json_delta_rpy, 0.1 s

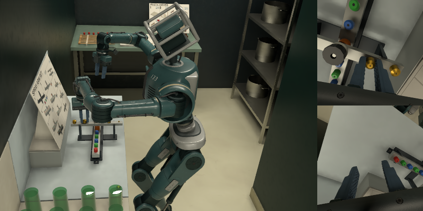R 382 -301 216, 12 11 -99, -68 73 0, 44. L 453 10 114, 0 -1 -100, 99 14 0, 17. Base. Camera 311 1461 1043, -13 -86 -50, -99 12 6

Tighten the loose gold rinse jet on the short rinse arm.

{"left": {"rotation": {"roll": 0.2, "pitch": 0.1, "yaw": -12.7}, "grip": 0.11}}
